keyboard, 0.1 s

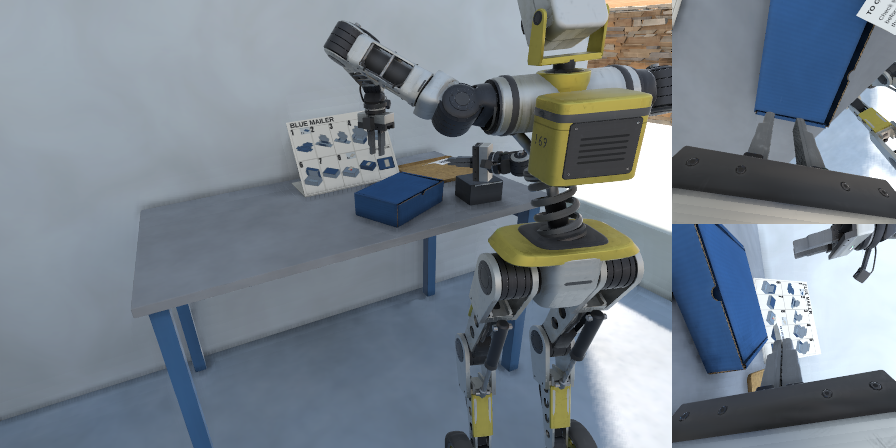R 339 408 1283, -82 7 57, -6 -100 4, 0. L 102 359 1296, 0 100 -1, 72 -1 -70, 26. Base. Camera 575, -3 42 91, 100 8 0

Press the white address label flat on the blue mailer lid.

R> a19 w1 q3 x1
